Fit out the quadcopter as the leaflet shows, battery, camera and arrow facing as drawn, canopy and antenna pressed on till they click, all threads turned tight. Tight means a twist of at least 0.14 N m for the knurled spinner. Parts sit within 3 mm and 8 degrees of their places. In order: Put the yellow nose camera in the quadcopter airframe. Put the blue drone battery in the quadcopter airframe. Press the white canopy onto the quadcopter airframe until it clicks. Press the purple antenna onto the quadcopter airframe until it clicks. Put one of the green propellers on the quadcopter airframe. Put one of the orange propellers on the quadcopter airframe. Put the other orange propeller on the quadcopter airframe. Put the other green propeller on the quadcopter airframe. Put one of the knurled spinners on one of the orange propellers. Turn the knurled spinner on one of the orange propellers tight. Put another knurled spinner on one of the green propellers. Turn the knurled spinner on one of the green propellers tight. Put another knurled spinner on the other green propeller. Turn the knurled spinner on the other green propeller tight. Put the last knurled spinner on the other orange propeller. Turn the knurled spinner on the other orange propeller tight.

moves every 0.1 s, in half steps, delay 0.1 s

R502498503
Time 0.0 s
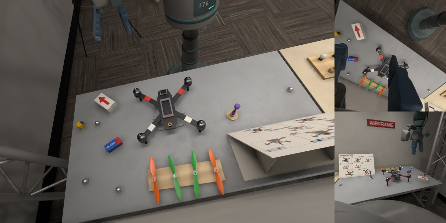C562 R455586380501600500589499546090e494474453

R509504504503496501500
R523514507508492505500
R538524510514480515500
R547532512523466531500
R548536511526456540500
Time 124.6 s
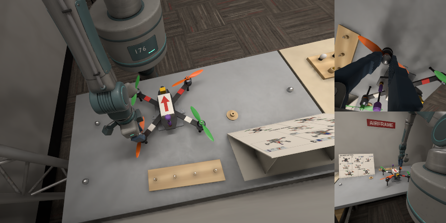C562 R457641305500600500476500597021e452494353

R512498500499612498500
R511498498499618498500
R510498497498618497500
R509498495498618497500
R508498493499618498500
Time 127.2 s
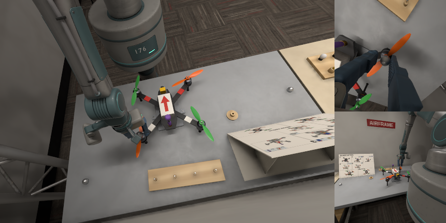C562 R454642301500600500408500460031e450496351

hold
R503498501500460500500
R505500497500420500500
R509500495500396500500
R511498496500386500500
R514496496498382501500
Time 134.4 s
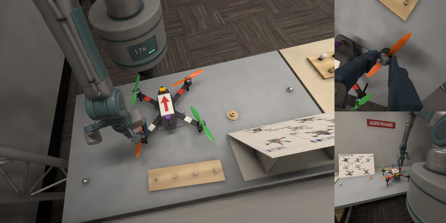C562 R454642301500600500408500460031e450496351

R509498495500396500500
R511498496500388500500
R512496497500382500500
R513496499498380501500
R514496503498382501500
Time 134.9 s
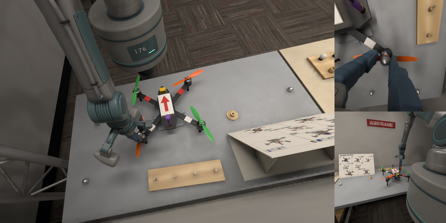C562 R456643300500600500479500402031e451497350

R513496506500382500500
R511498507500382500500
R511498510500382500500
R510498513500382500500
R507496515500382500500
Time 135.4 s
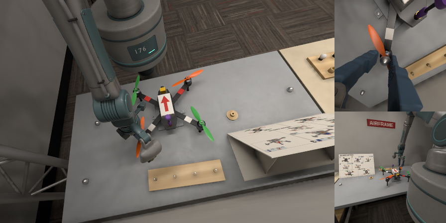C562 R459643301500600500579500439031e453497351

R503496517500382500500
R500498516501382502500
R498498515501382502500
R495498515500382500500
R491498512500382500500
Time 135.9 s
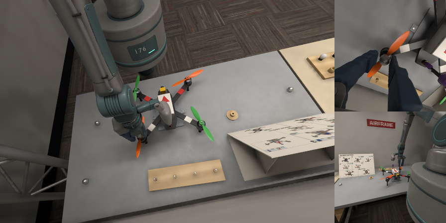C562 R460643304500600500589500545031e454495352

R489496509501382502500
R488496507501382502500
R487498505500382500500
R488498503500382500500
R488496500499382503500
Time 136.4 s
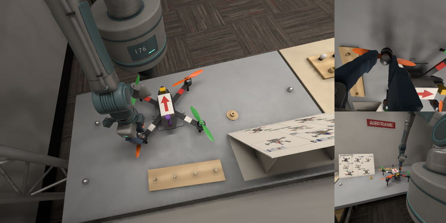C562 R457643306500600500498500600031e452494352

R489496497499382503500
R490498495501384502500
R493498492500392500500
R496498493498408501500
R501496497498444501500
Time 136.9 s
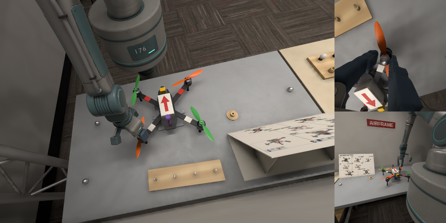C562 R454643304500600500411500545031e450495352

R504496500500480500469
hold
hold
R503498501498502501500
R502498503498508501500
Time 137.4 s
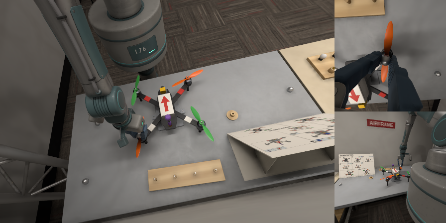C562 R454642304500600500402500521022e450495351

R503498505499540498500
R505498509499578498500
R508498509499602498500
R511498510501614497500
R511498507501618497500
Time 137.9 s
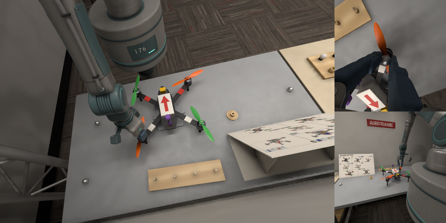C562 R455642305499600499425500566022e451495352

R513498506501618497500
R514498503499618498500
R513498502499620498500
R512498500498618497500
R511498498498618497500
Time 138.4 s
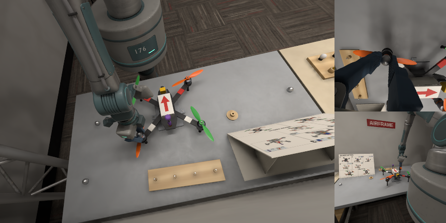C562 R458643305499600501527500596022e453495352

R510498497497618499500
R509498495500618500500
R506498494499618498500
R503498493497618499500
R500498493497618499500
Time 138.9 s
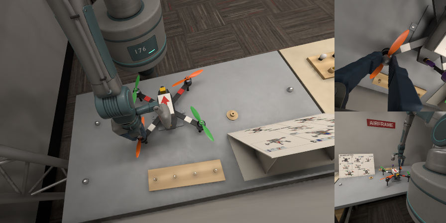C562 R460643303500600501598500518021e454496351

R499498494499618498500
R497498495499618498500
R495498496500618500500
R493498497500618500500
R493498500498620501500
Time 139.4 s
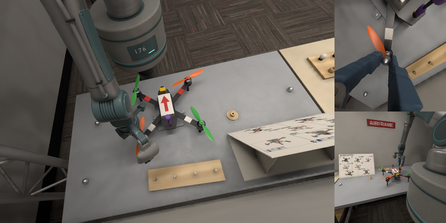C562 R458643300501600501559500419021e452497351

R492498502498620501500
R490498503500618500500
R492498507500618500500
R493498509500618500500
R496498509500608500500
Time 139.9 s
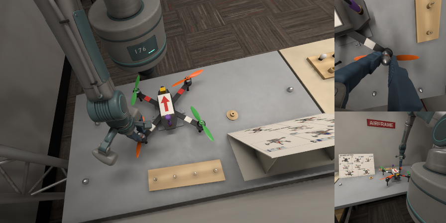C562 R455643300500600500453500412021e451497351

R496498509500592500510
R499498505500556500500
R498498501
hold
hold
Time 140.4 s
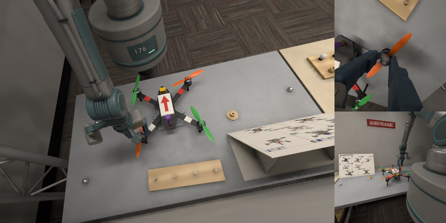C562 R454643301500600500408500460031e450496351

hold
hold
hold
R503496501500460500500
R505496497500420500500
R509496495500396500500
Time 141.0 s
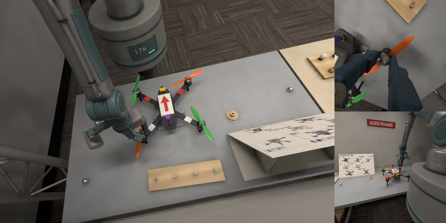C562 R454643301500600500419500442031e450496351

R510498494500386500500
R512496497498382501500
R514496501498382501500
R514496503500382500500
R512498504500382500500
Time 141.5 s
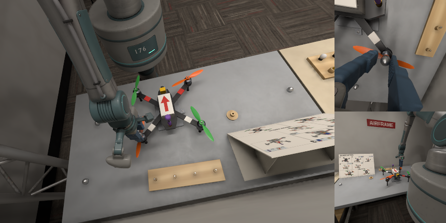C562 R457643300500600500513500401031e452497351

R511498507500382500500
R512496512500382500500
R510496513500382500500
R507498515500382500500
R503498517500382500500
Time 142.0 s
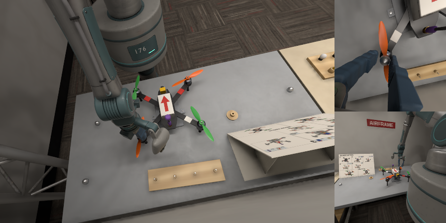C562 R460643302500600500595500469031e454497351

R500498516500382500500
R498498515501382502500
R494498513501382502500
R491496512500382500500
R488496512500382500500
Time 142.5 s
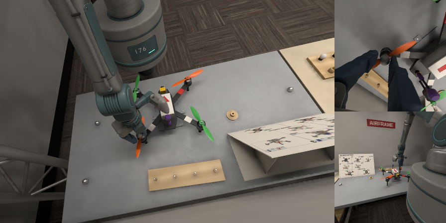C562 R459643305500600500569500572031e454495352

R489498509501382502500
R489498504501382502500
R487498501501382502500
R487496498498382501500
R489496497498382501500
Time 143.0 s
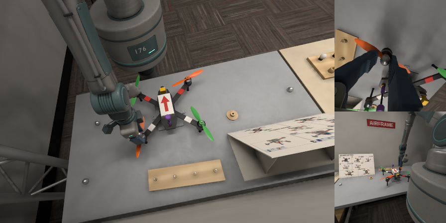C562 R456643306500600500465500594031e451495352

R491496496499384503500
R493498492501392502500
R496498493500408500500
R500498496498444501500
R503498501498480501469
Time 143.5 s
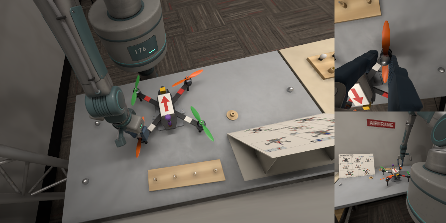C562 R454643304501600500403501525031e450495351

hold
R502496503500502500500
hold
hold
hold
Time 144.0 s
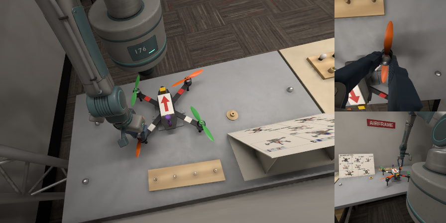C562 R454643304500600500402500522022e450495351

R501496502500506500500
R501496506499540498500
R503496510499578498500
R506496510499602498500
R509496511501612497500
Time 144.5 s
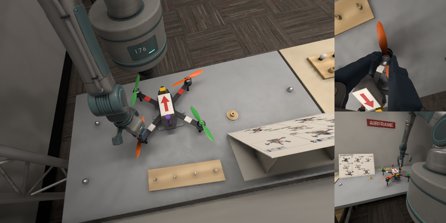C562 R455643304500600499418500558021e450495352

R510496508501616497500
R511496507499618498500
R512496504499620498500
R513496502499618498500
R512496500498618497500
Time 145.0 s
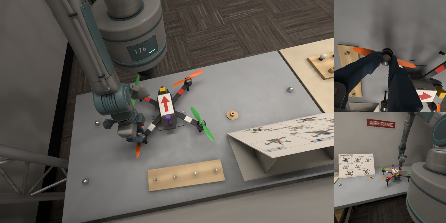C562 R457643305499600500516500599021e452495352

R511496498498618497500
R510496497499618498500
R509496495499618498500
R505496492497618499500
R503496493497618499500
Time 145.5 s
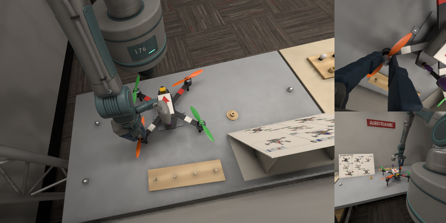C562 R459643303500600501596500529021e453496352

R500496493497620499500
R499496494499620498500
R497496495499618498500
R495496496498618501500
R492496498498618501500
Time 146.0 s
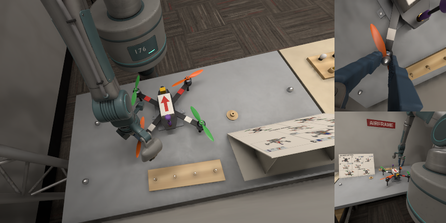C562 R459643301500600501568500426021e453497351

R491496501500618500500
R491496501500618500500
R490496503498620501500
R492496507498620501500
R493496509500616500500
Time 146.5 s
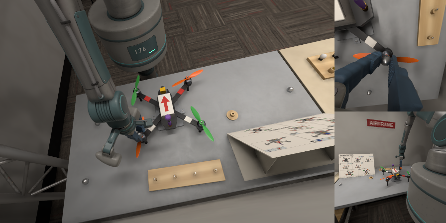C562 R456643300500600500463500407021e451497350

R495496510500608500500
R496496509500592500510
R497496507500556500500
R497496502
hold
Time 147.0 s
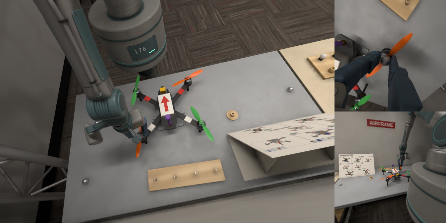C562 R454643302500600500408500460031e450496351

hold
hold
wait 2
R504498500500460500500
R507498496500420500500
R510498494500396500500
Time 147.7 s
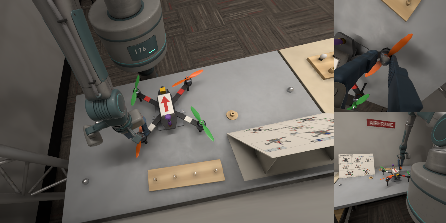C562 R454643301500600500414500449031e450497351

R511496496500386500500
R512496497498382501500
R513496499498382501500
R514498503500382500500
R513498506500382500500
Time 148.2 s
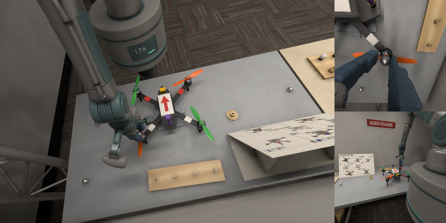C562 R457643300500600500502500400031e452497350

R512498509500382500500
R511496510500382500500
R510496513500382500500
R507496515500382500500
R503498517500382500500
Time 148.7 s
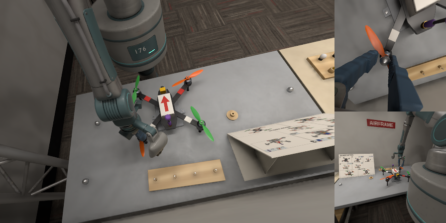C562 R460643301500600500591500458031e454497351

R500498516501382502500
R497498514501382502500
R494498513500382500500
R491498512500382500500
R490496511501382502500
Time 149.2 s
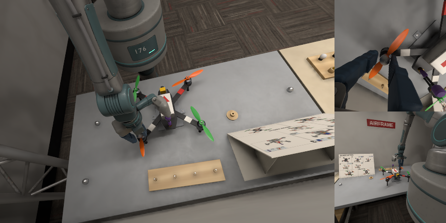C562 R460643305500600500577500564031e454495352

R489496509501382502500
R488498507501382502500
R488498503501382502500
R487496498501382502500
R488496496498382501500
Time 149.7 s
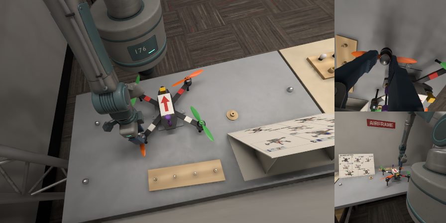C562 R456643306500600500476500597031e452495352

R490498495498384501500
R494498494501392502500
R498498492501408502500
R500496496498444501500
R503496501498482501469
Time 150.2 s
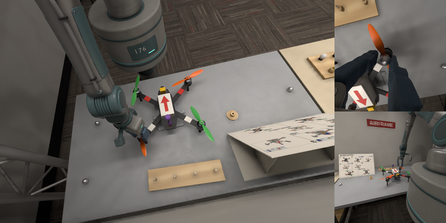C562 R454643304500600500404500530031e450496351

R504496502500498500500
hold
hold
R502498503500506500500
R503498505499530498500
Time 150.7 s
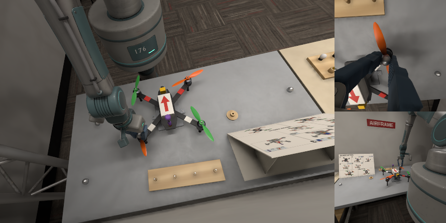C562 R454643303500600500402500521022e450496351

R505498509499560498500
R506498510499590498500
R509498511499610498500
R511498510499616498500
R512498509501618497500
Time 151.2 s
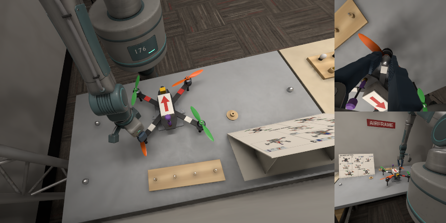C562 R455643305499600499434500575022e451495352

R513498506500618496500
R514498503500618496500
R514498501499618498500
R513498499499618498500
R511498496498618497500
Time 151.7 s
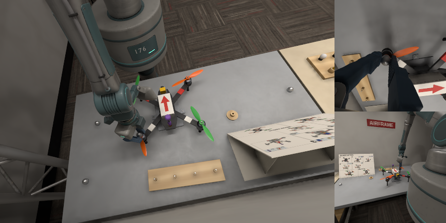C562 R458643305499600500539500592022e453495352

R509498495498618497500
R508498493499618498500
R505498492499618498500
R503498493497618499500
R500498493497618499500
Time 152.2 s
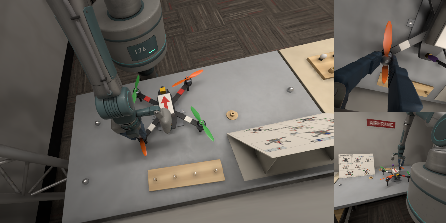C562 R460643303500600501600500505022e454496351

R499498494499618498500
R495498496499618498500
R493498497498618501500
R492498498498618501500
R491498501500620500500
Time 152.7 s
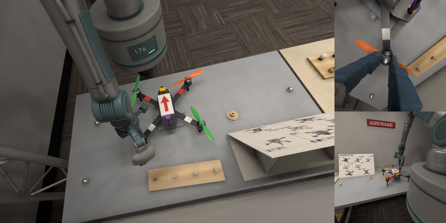C562 R458643300500600500549500413021e452497351

R489498502500618500500
R490498506500602500500
R491498508500578500500
R491498508503544501500
hold
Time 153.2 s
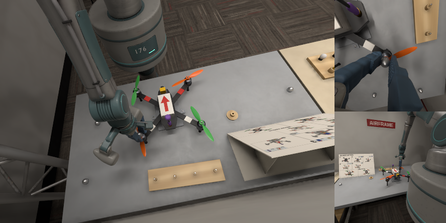C562 R457643300501600498457499410022e451497351

hold
hold
R493496509503528501500
R492498510503552501500
R495498510502540499500
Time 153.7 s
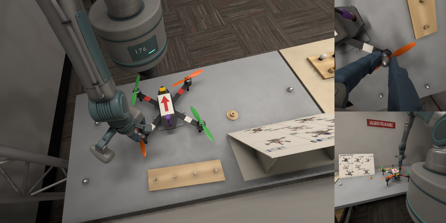C562 R456643300500600499445499417023e451497351

hold
hold
hold
R498498508503526501500
R496498509502550499500
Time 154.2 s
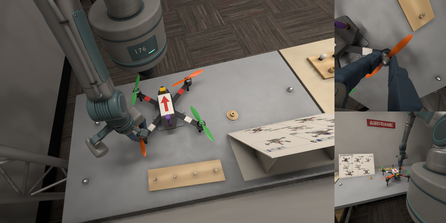C562 R455643300500600499431500428022e450497351

R500496507500538500500
hold
hold
hold
R502498503502500499510
R502498503502500499509
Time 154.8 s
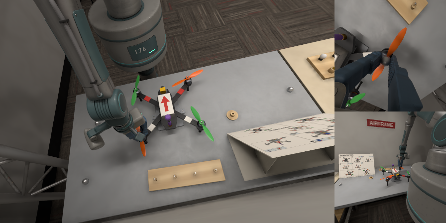C562 R455643301500600499415500447022e450497351

hold
R502498503500498500500
hold
R499496503
R500496500500478500500
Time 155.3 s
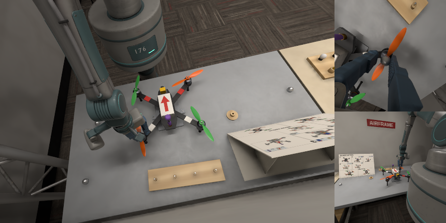C562 R454643301500600500415500447031e450497351

R505498497500442500500
R509498495500410500500
R511498496500390500500
R514496496498384501500
R514496501498382501500
